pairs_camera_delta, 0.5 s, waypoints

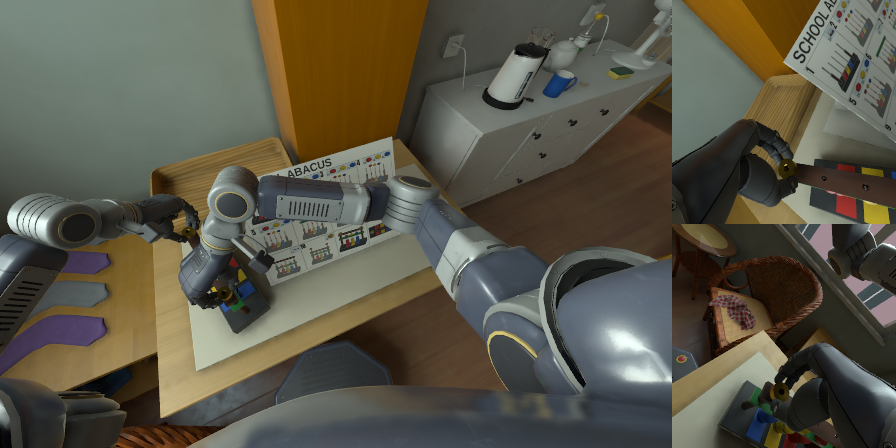R -227 138 497, 0 53 85, -75 55 -35, 19, tips 15 29 124, 24 64 125, 5 63 125, -10 43 56, -22 41 51. L -346 17 575, 0 54 84, -23 82 -52, 19, tips 15 -29 124, 24 -63 125, 6 -63 125, -10 -43 56, -22 -42 51. Base. Head -11 57. Camera 689, 0 -54 -84

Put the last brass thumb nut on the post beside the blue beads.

R: position x=+1 y=+2 z=+2 rotation rx=-0.1 ry=+11.1 rz=+17.1 grip=-14 thumb thumb_x=+1 thumb_y=+15 thumb_z=-4 index index_x=-1 index_y=-9 index_z=-3 middle middle_x=+1 middle_y=-6 middle_z=-2 ring ring_x=+0 ring_y=+0 ring_z=+0 little little_x=+0 little_y=+0 little_z=+0 | L: position x=+0 y=+2 z=+3 rotation rx=-0.2 ry=+10.7 rz=+17.5 grip=-15 thumb thumb_x=+3 thumb_y=-16 thumb_z=-5 index index_x=-1 index_y=+7 index_z=-2 middle middle_x=+0 middle_y=+6 middle_z=-2 ring ring_x=+1 ring_y=+1 ring_z=+0 little little_x=+0 little_y=+0 little_z=+0 | base forward=+0 left=+0 turn_left=+0.0 | head pan=-0.2 tilt=+0.0
